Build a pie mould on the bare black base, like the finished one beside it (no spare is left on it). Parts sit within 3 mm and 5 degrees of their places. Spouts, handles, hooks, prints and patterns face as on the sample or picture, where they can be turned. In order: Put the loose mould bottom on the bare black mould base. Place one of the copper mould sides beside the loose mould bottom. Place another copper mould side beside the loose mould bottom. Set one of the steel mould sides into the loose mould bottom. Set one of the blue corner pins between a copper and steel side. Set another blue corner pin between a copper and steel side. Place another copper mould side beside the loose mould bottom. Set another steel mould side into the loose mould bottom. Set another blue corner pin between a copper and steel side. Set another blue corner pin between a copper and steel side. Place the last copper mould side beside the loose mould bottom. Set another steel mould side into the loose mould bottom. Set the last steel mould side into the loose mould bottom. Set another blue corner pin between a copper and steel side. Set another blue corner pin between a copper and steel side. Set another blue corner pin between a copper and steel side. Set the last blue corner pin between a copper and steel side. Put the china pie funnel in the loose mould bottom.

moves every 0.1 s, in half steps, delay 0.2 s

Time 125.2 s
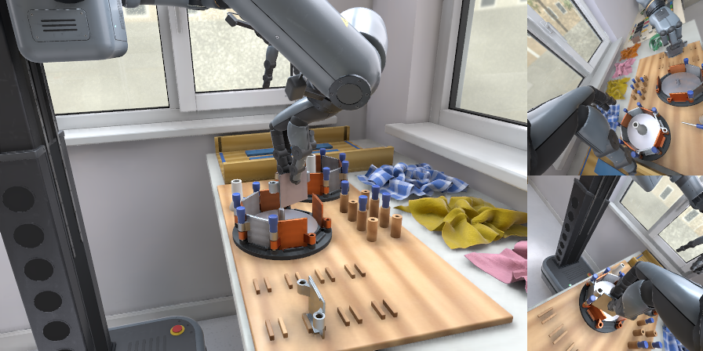C520 R507553391498600502453497588000t516540623i524553625m506554624r486542556e457457348 L512526481501600500420501560096t517513622i529394623m506393625r482393621e448463572

R506500545502536499500
R506498545502536499500
R507498542502536499500
R506498545502536499500
R505500544502536499500
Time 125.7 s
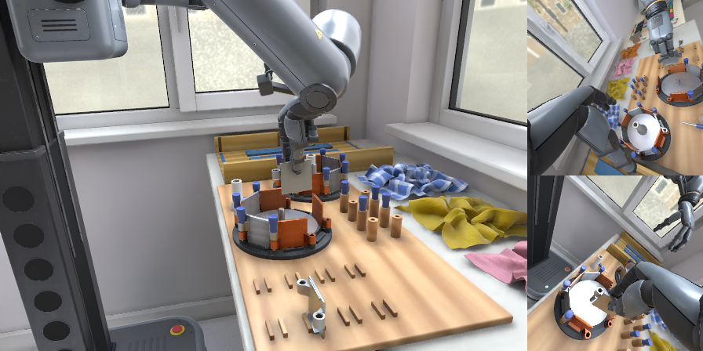C520 R510553403499600503485497599000t516540623i524553625m506554624r486542556e454455347 L512526481501600500420501560096t517513622i529394623m506393625r482393621e448463572

R508500544503536498500
R508498544504536499500
R508498544503534500500
R506502545502536499500e505496504
R506504545502536499500e508498504
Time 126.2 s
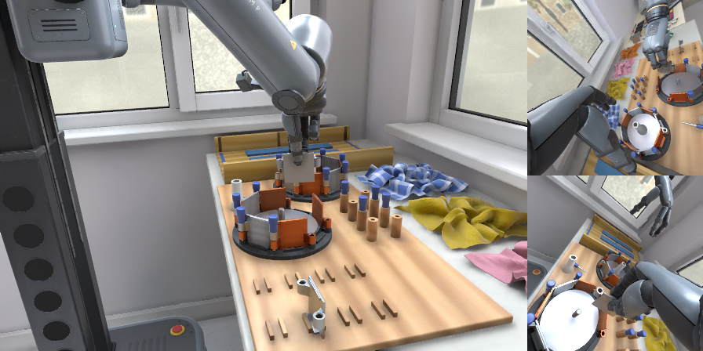C520 R512553416501600505523495597000t516540623i524553625m506554624r486542556e454455347 L512526481501600500420501560096t517513622i529394623m506393625r482393621e448463572

R508504544503536500500e512502506
R507510542503536500500e520502510
R504518539503534500500t509538478i498477488m500484491r500501500
R504536529502524499500
R502554516502512499500
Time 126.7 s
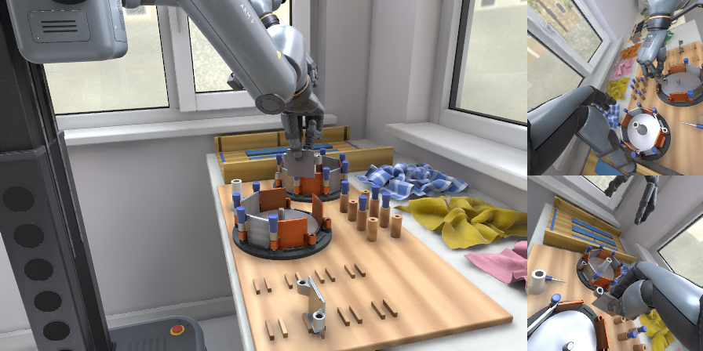C520 R514556427502600506551494586000t516540623i524553625m506554624r486542556e458455349 L512526481501600500420501560096t517513622i529394623m506393625r482393621e448463572

R501558504
R500550500
R500528500
hold
hold
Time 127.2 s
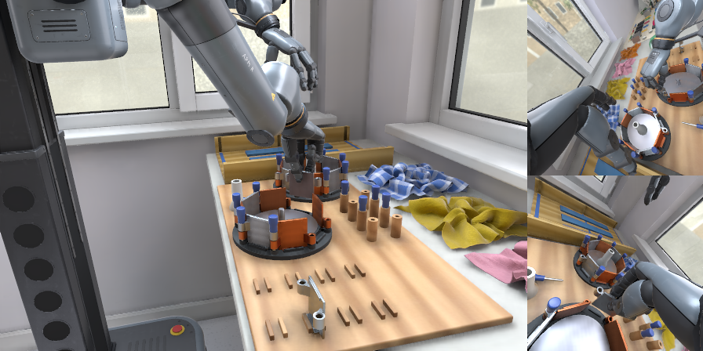C520 R514569429503600507556493583000t516540623i524553625m506554624r486543556e461467350 L512526480501600500420501560096t517513622i529394623m506393625r482393621e448463572

hold
R499500498
R498502497498500501500
R495504494498502504500
R495504494499502506500
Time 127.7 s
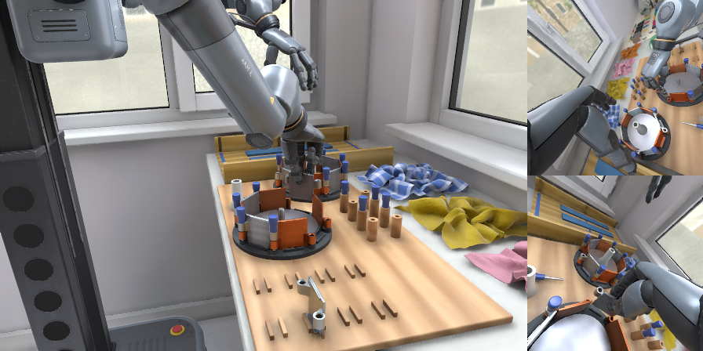C520 R514569429503600506556493583000t516540623i524553625m506554624r486543556e461466350 L512526481501600500420501560096t517513622i529394623m506393625r482393621e448463572

R496506495
R498510497
R500512500
R501510502
R498510501
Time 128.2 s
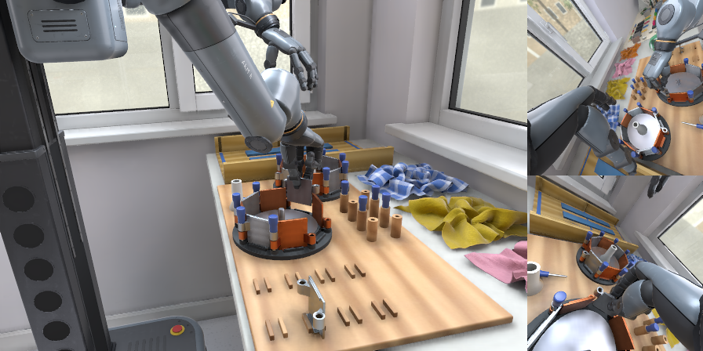C520 R513571428500600506557495582000t516540623i524553625m506554624r486543556e461467351 L512526481501600500420501560096t517513622i529394623m506393625r482393621e448463572

R498510501
R500512500
R500512500
R499510498
R499510498
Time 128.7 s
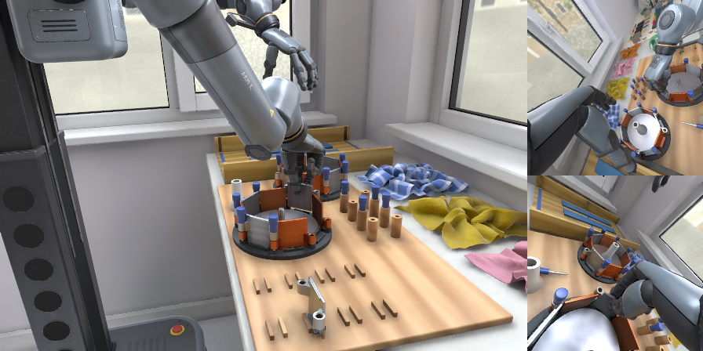C520 R513575428500600506556495582000t516540623i524553625m506554624r486543556e461471351 L512526481501600500420501560096t517513622i529394623m506393625r482393621e448463572

R499510498
R500510500
R500510500
R500508500
hold
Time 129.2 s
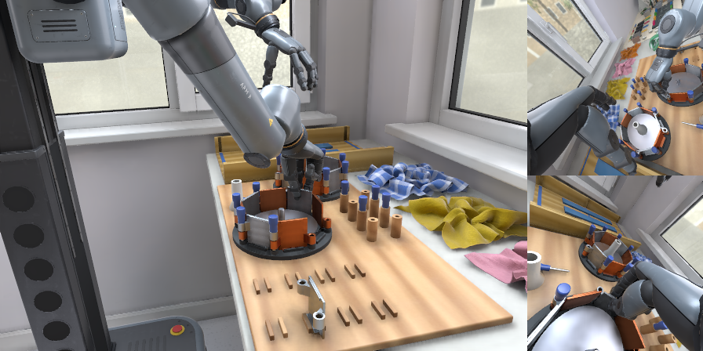C520 R513578427500600506556495582000t516540623i524553625m506554624r486543556e461473351 L512526481501600500420501560096t517513622i529394623m506393625r482393621e448463572

hold
R500502500t505522491i499486495m500491496
Rt500502500i500499500m500499500
R500500500t500499500i500501500m500501500
Rt500499500i500501500m500502500
